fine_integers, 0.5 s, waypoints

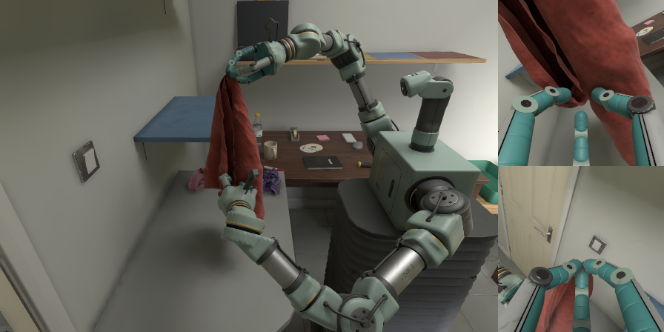R 575 50 1400, 81 52 -26, 49 -85 -17, 2, tips 0 -7 147, 8 7 148, -7 6 148. L 583 118 1100, 19 -97 -17, -98 -19 0, 30, tips 0 24 147, 20 -11 147, -20 -11 147. Base. Camera 496 806 1543, 5 -88 -48, -100 -5 -2
57531,4957,139954,-21519,-4319,-15605,187,0,-729,14746,770,684,14796,-720,574,14788,58300,11836,109966,14893,-12248,12509,3024,0,2390,14681,1978,-1131,14661,-1977,-1110,14696,0,0,0

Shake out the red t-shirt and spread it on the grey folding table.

57510,4962,139974,-21519,-4316,-15611,3369,0,1948,12932,-2398,-1423,11980,2378,-1339,11978,58300,11830,109967,14892,-12249,12508,4356,0,3030,14616,2587,-1511,14627,-2607,-1479,14661,-1,18,2
